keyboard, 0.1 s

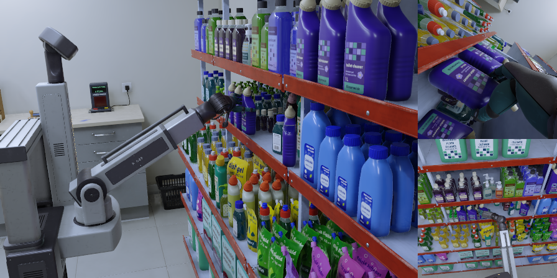R 159 377 1828, 89 22 40, -41 0 91, 83, tips 18 1 123, 21 100 120, 4 99 123, -12 101 121, -28 103 97. Base. Camera 832, -1 27 96, 100 4 0

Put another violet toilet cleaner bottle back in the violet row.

> d2 r7 s2 x15
